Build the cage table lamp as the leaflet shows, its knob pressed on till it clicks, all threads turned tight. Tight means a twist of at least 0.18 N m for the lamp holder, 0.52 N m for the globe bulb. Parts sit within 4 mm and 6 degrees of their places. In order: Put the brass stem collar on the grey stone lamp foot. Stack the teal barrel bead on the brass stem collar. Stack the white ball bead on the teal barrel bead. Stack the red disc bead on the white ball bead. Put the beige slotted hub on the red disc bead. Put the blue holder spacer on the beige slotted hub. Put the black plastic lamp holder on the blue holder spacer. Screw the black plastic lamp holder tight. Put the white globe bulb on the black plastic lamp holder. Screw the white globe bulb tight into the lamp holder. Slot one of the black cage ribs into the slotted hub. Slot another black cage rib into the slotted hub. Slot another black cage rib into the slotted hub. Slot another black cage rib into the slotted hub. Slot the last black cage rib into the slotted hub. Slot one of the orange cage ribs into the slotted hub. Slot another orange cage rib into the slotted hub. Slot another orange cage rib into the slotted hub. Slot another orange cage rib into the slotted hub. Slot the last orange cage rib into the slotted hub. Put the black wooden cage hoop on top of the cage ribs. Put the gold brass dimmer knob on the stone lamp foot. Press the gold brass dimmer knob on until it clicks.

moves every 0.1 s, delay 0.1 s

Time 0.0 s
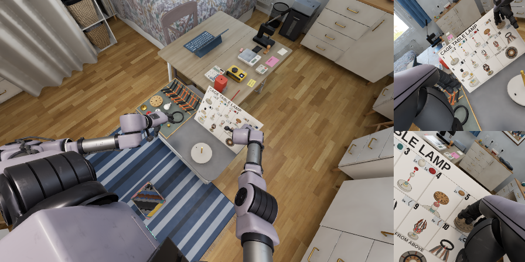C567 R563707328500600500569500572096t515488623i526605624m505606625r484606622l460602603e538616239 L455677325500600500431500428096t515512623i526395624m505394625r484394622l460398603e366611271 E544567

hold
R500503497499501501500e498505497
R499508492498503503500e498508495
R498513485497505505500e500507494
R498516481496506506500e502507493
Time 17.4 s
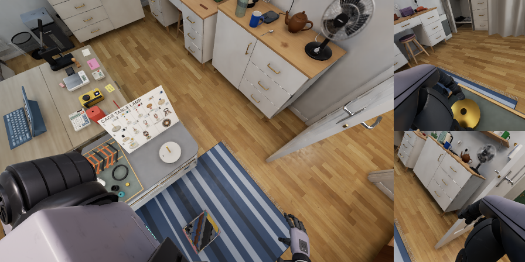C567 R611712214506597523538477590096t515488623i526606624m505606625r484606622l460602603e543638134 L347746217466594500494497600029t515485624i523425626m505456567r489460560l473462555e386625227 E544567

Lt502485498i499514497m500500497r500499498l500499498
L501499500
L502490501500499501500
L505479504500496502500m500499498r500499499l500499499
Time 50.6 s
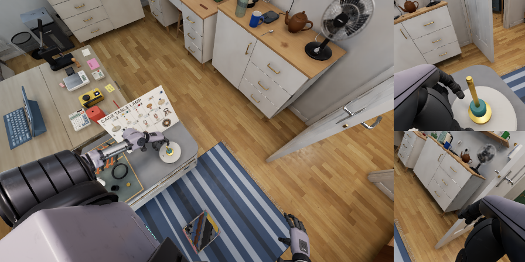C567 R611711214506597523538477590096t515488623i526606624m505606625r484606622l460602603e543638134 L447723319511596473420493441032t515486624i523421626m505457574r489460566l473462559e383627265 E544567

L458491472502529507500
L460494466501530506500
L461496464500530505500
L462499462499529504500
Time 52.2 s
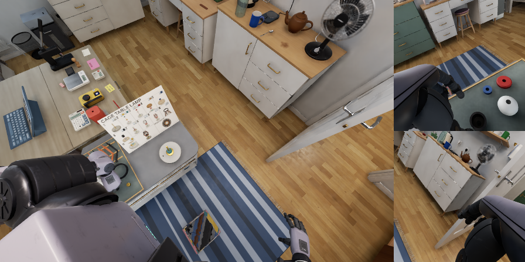C567 R611711214506597523538477590096t515488623i526606624m505606625r484606622l460602603e543638134 L380723258468594494453489587033t515486624i523420626m505457574r489460566l473462559e366606250 E544567

L470521472495528501500
L478521482496520501500
L486519489498511501500
L494512497
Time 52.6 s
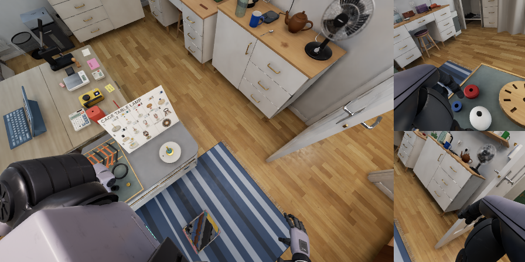C567 R611711213506597523538477590096t515488623i526606624m505606625r484606622l460602603e543638134 L368731246467594500489496599033t515486624i523420626m505457574r489460566l473462559e374615236 E544567

L499505499500501501500
L500501500
hold
L500501500
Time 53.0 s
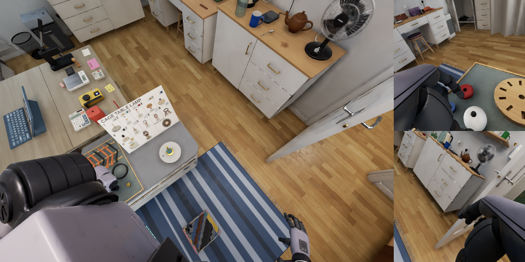C567 R611711214506597523538477590096t515488623i526606624m505606625r484606622l460602603e543638134 L366734245466594500492497600033t515486624i523420626m505457574r489460566l473462559e376618234 E544567

L498508500
L496516500
L495518499
L494517500
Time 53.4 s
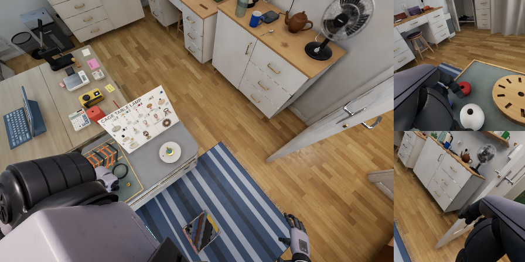C567 R611711214506597523538477590096t515488623i526606624m505606625r484606622l460602603e543638134 L365738245466594500492497600033t515486624i523420626m505457574r489460566l473462559e379621235 E544567

L495513500
L497509500t501497500i500502500
L498505500t500494500i499505500
Li499509500
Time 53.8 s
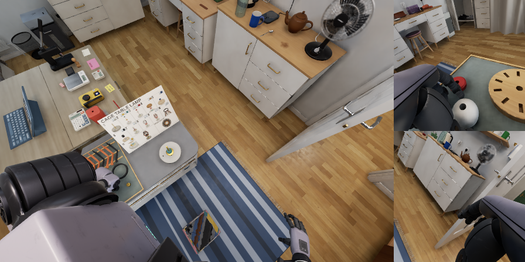C567 R611711214506597523538477590096t515488623i526606624m505606625r484606622l460602603e543638134 L363743245466594500492497600031t515485624i523421626m505457574r489460566l473462559e383626236 E544567

Lt500496500i500505500
Lt500496500i499505500
Lt501498500i500504499
Lt501492499i499509498m500500498r500500498l500500499
Lt501487498i499514497m500500497r500500497l500500497
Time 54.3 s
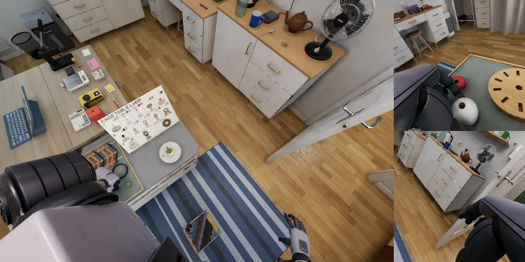C567 R611711214506597523538477590096t515488623i526606624m505606625r484606622l460602603e543638134 L363743245466594500492497600024t515481624i523427626m505457574r489460566l473462559e383626236 E544567

Lt501485497i499513497m500500497
Lt502484497i499514497m500500497r500500497
Lm500500497r500500497l500500498
Lm500500497l500500498
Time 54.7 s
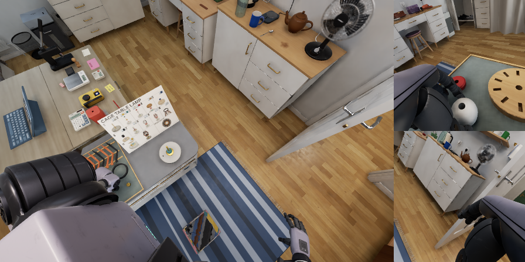C567 R611711214506597523538477590096t515488623i526606624m505606625r484606622l460602603e543638134 L363743245466594500492497600022t514480624i523429625m505457571r489460563l473462556e383626236 E544567

Lm500500497r500500497l500500498
Li499515496m500500497l500499498
Lm500500497r500499497l500499498
L500499500
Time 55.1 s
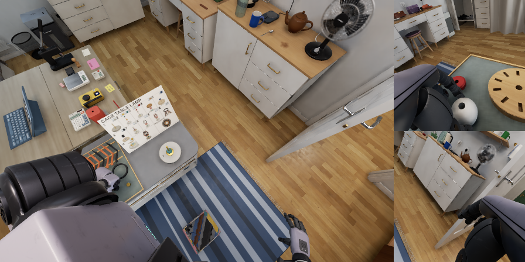C567 R611711214506597523538477590096t515488623i526606624m505606625r484606622l460602603e543638134 L363743245466594500492497600022t514480624i523429626m505457566r489460559l473462554e383626236 E544567

L501489501500499500500m500499498l500499498
L504478503501496501500m500499498r500499499
L511470509503489502500
L521467516504481503500
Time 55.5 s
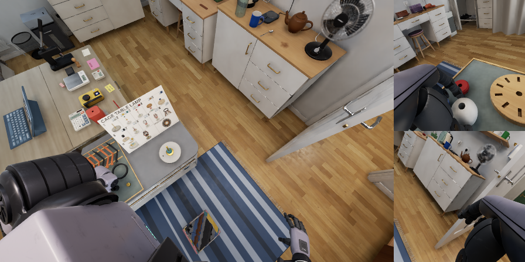C567 R611712214506597523538477590096t515488623i526606624m505606625r484606622l460602603e543638134 L364737246464593500488495599023t514480624i523429625m505456563r488459557l472461551e379622236 E544567

L530468522505477503500m500499499r500498499l500499499
L535471526505475503500
L538475527504475503500
L540477529504475503500
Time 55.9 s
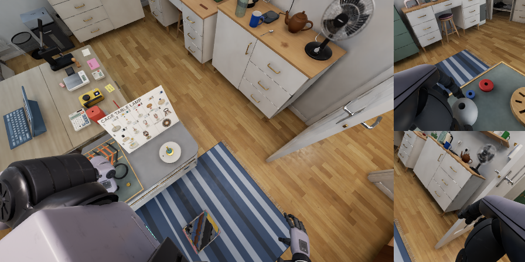C567 R611711214506597523538477590096t515488623i526606624m505606625r484606622l460602603e543638134 L377724256460592494456487589023t514480624i523429625m505455562r488457556l472460551e369610244 E544567

L541479530504475503500
L541481530505476503500
L542482531505477502500
L541483531504477501500
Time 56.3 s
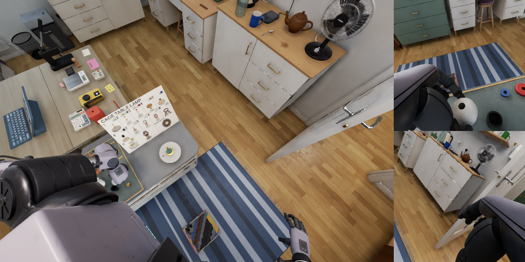C567 R611711214506597523538477590096t515488623i526606624m505606625r484606622l460602603e543638134 L394714268459590486429478567023t514480624i523429625m505455562r488457556l472460550e365602259 E544567

L540484531505477501500
L541484531505477500500
L542484532505476499500
L541484533505475498500
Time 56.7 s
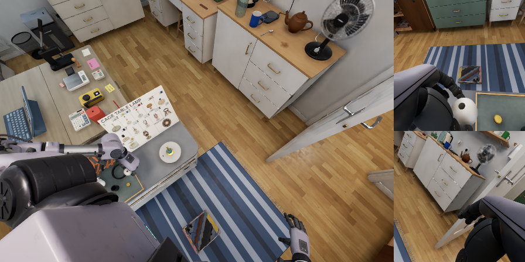C567 R611711214506597523538477590096t515488623i526606624m505606625r484606622l460602603e543638134 L412707281464591479412473538023t514480624i523429625m505455562r488457556l472460550e364597273 E544567

L540485532505475498500
L540485531505475497500
L540486532505474495500
L540487534504472494500
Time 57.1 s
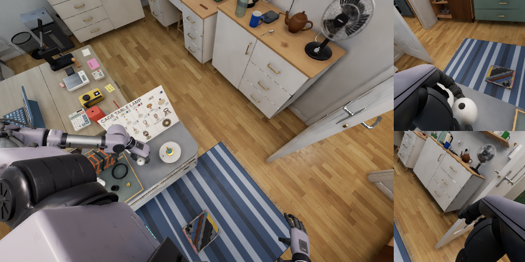C567 R611711214506597523538477590096t515488623i526606624m505606625r484606622l460602603e543638134 L429701294475593474403475502023t514480624i523429625m505455562r488457556l472460550e366593283 E544567

L538489533503471493500
L539491532502469491500
L534497529502468490500
L530503526501469490500t504485497
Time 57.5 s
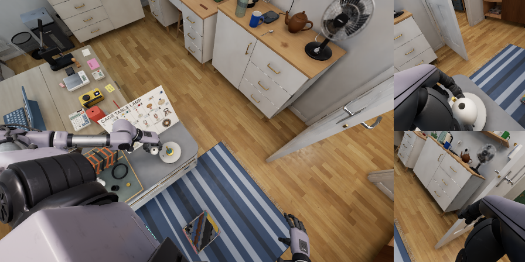C567 R611711214506597523538477590096t515488623i526606624m505606625r484606622l460602603e543638134 L446696308497595470410485460023t514480624i523429625m505455562r488457556l472460550e368598281 E544567

L524510521500472490500
L517515516500478492500
L509517510500486495500
L504516504501494498500
